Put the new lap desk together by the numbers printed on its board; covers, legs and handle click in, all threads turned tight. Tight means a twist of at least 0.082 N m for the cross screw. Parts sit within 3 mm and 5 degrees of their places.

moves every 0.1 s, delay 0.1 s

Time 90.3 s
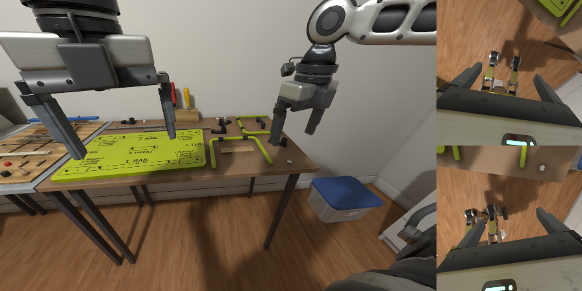C534 R546548327500600500590500543110e604497284 L467531294500600500590500543110e412489249 E474534

hold
R500498500 L500498500
R500494500e500494500 L500494500e500494500
R500489500e500488500 L500489500e500488500
R500484500e500483500 L500484500e500483500
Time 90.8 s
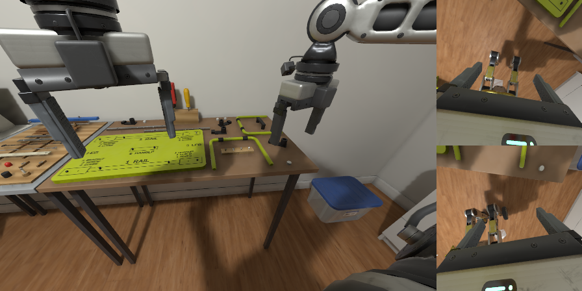C534 R546547327500600500590500543110e604498284 L467531294500600500590500543110e412490249 E475534

R500479500e500480500 L500479500e500480500
R500474500e499477499 L500474500e501478500
R500475500e499478499 L500475500e501478500
R500478500e500479500 L500478500e501479500
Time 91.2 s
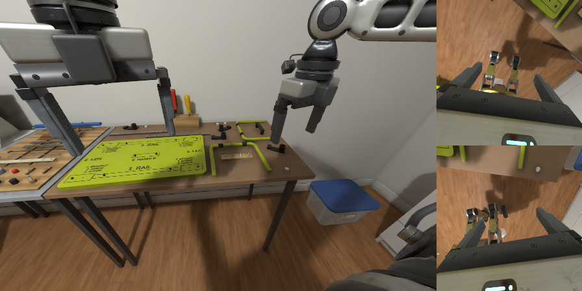C534 R546546327500600500590500543110e604497284 L467530294500600500590500543110e413490249 E474534

R500480500e500480500 L500480500e500479500
R500480500e500480500 L500480500e500480500
R500481500e500481500 L500481500e500481500
R500482500e500481500 L500482500e500481500
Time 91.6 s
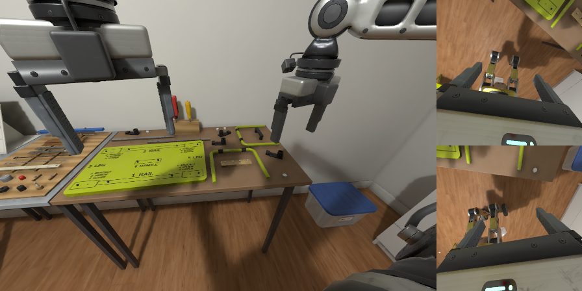C534 R546545327500600500590500543110e604497284 L467529294500600500590500543110e413489249 E474534

R500481500e500481500 L500481500e500481500
R500481500e500481500 L500481500e500481500
R500482500e500481500 L500482500e499481500
R500482500e500481500 L500482500e499481500
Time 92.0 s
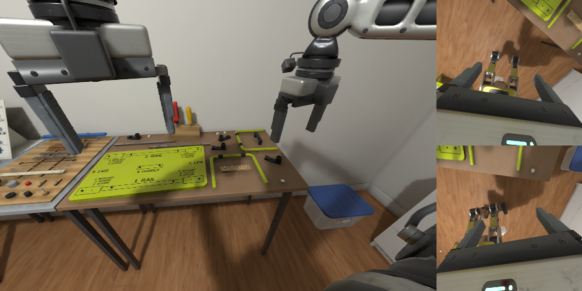C534 R546545327500600500590500543110e604497284 L467529294500600500590500543110e413489249 E474534

R500481500e500481500 L500481500e500481500
R500481500e500481500 L500481500e500481500
R500481500e500481500 L500481500e500481500
R500481500e500481500 L500481500e500481500
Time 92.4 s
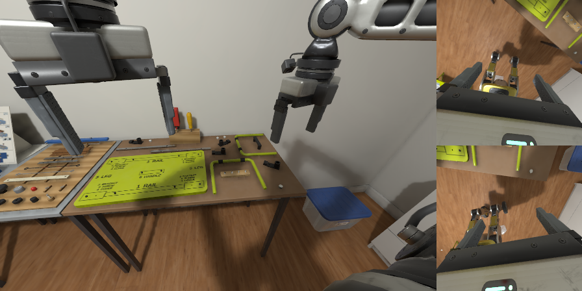C534 R546546327500600500590500543110e604497284 L467529294500600500590500543110e413489249 E475534

R500482500e500481500 L500482500e500481500
R500482500e500481501 L500482500e500481500
R500485500e501482501 L500485500e499482501
R500491500e501487501 L500490500e498486501
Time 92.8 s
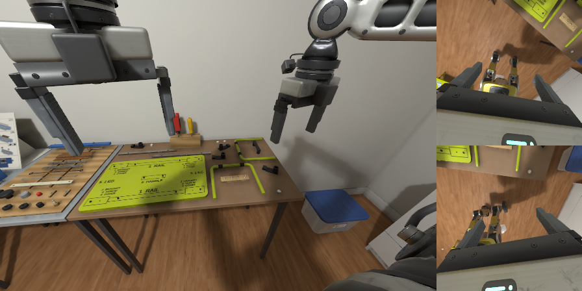C534 R546547327500600500590500543110e604497284 L467530294500600500590500543110e412489249 E474534

R500497500
R500499500
hold
hold
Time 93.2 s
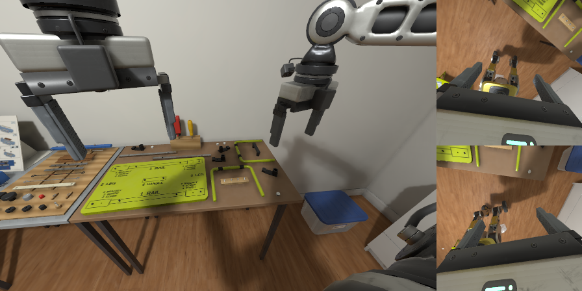C534 R546548326500600500590500543110e604497284 L467532294500600500590500543110e412489249 E474534

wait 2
R501500500
R504501501500501500500
R508502502501502500500
R512503502501503500500e507505494
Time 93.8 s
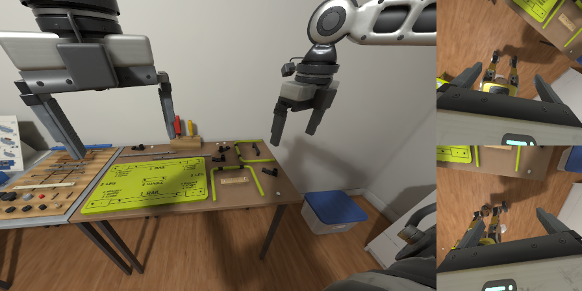C534 R547548327500600500591500542110e605498284 L467531294500600500590500543110e412489249 E475534

R516504502501504501500e509506490
R518506502501505501500e510510491
R519509501500505501500e512515492
R520511501500505501500e512516492
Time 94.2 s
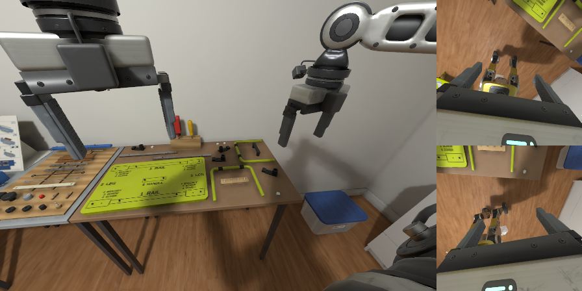C534 R553550328499600502593500537110e609501281 L467531294500600500590500543110e412489250 E475534

R520513501500504501500e512518492
R518516500500504501500e511521494
R515518500499503501500e510523496
R511519500499502501500e509524498
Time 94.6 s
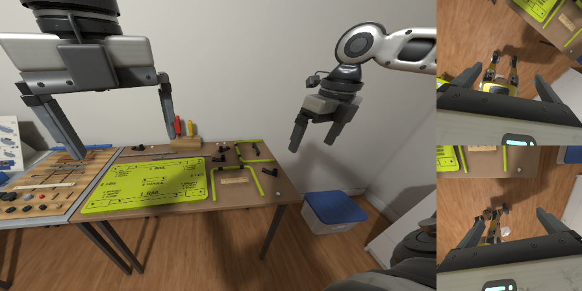C534 R562556328497600502595502531110e615510277 L467531294500600500590500543110e412489250 E475534

R508520500499501501500e507524500
R504520499499499500500e505523503
R501520500499498500500e503524506
R497519501499497500500e501521508
